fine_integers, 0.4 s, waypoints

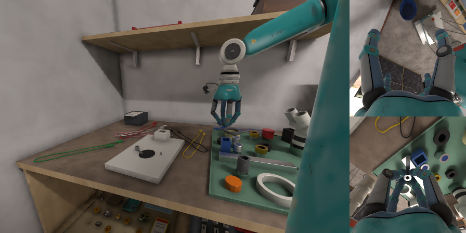R 286 -497 141, 0 0 -100, -82 -57 0, 11, tips 0 -13 123, 12 0 124, 0 12 123, -12 0 124. L 373 303 397, -5 0 -100, 28 -96 -2, 126, tips 0 73 123, 73 0 123, 0 -73 123, -73 0 123. Base. Head -49 14. Camera 138 -70 269, 64 -73 -25, -75 -66 0
28634,-49682,14101,27767,-14630,25,1127,0,-1279,12279,1229,0,12365,0,1188,12328,-1217,0,12351,37308,30272,39732,-30991,-4358,701,12610,0,7271,12312,7279,0,12309,0,-7278,12309,-7279,0,12308,0,0,0,-8510,2502

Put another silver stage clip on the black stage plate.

35785,-43997,13104,30395,-7953,138,0,0,-730,11997,206,0,11862,0,379,11915,-204,0,11852,37303,30279,39730,-30991,-4357,710,12610,0,7273,12311,7279,0,12309,0,-7278,12309,-7280,0,12308,7,-6,3,-8487,2509
